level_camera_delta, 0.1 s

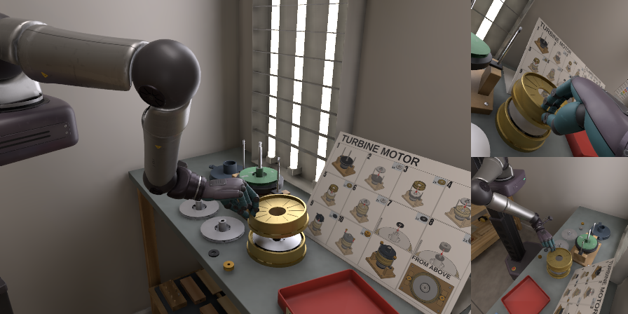R 28 460 794, 53 84 6, 84 -54 7, 0, tips 15 39 124, 24 53 125, 6 55 125, -10 42 56, -22 42 51. Base. Camera 572, 0 37 93, 100 1 0

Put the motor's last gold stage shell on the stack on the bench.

R500524495500500508500t508543473i493476486m499478486r500500500l500500500 B500500500
